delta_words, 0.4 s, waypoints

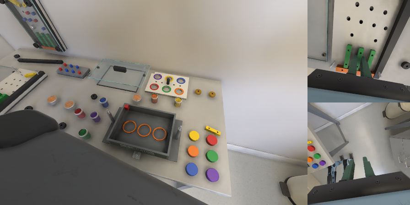R 429 251 -10, 0 100 0, 91 0 -40, 26. L -662 400 318, 0 100 1, 97 1 -25, 11. Base. Camera 433, 0 80 60, 100 0 0

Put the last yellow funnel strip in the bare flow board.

R right 0 tipaway 0 L up 2 tipaway 0 open 15 B500500500
